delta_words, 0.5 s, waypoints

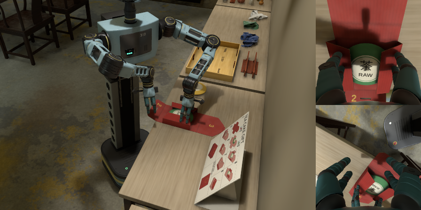R -19 1050 1274, 10 97 -21, -15 22 96, 78, tips 19 -47 131, 19 47 131, -19 47 131, -19 -47 131. L 199 1107 1290, 0 100 0, -34 0 -94, 112, tips 19 66 131, 19 -66 131, -19 -67 131, -19 66 131. Base. Camera 1157, 1 63 78, 100 -2 0

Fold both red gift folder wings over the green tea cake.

R left 37 down 60 near 2 tipnear 13 ccw 14 close 1t500500500i500500500m500500500r500500500 L left 1 down 3 near 2 tipaway 0t501500500i500501501m500503501r500500499 B500500500
